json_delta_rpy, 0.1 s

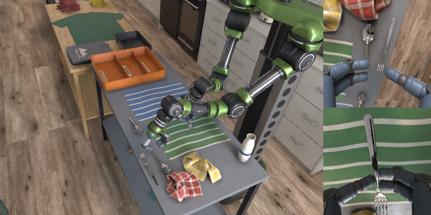R 528 43 72, 1 0 -100, -100 -1 -1, 4, tips 0 -11 129, 12 10 131, -12 10 131. L 792 209 142, 1 0 -100, 99 16 1, 26, tips 0 22 130, 12 -21 130, -12 -21 130. Base. Camera 1150 924 1083, -35 -67 -65, -90 42 5

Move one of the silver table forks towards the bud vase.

{"right": {"position": {"x": -15.0, "y": 2.0, "z": -2.8}, "rotation": {"roll": 0.0, "pitch": 0.1, "yaw": -0.2}, "grip": 0.00}, "left": {"position": {"x": 3.4, "y": 2.7, "z": -6.7}, "grip": 0.21}}
